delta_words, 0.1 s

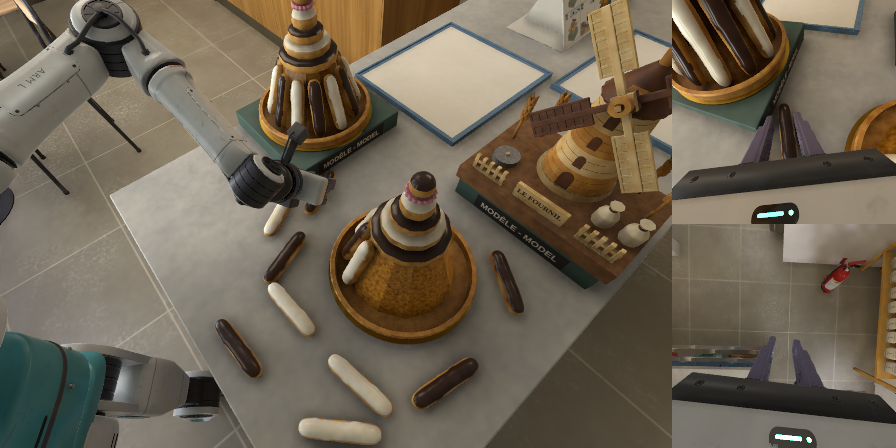R 9 293 -359, 14 97 -21, -84 0 -55, 32. L -59 574 474, 28 74 61, 91 0 -42, 37. Base. Camera 608, -4 84 53, 100 5 0

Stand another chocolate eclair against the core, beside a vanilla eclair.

R right 0 L right 1 down 9 away 2 tipaway 0 close 4 B500500500
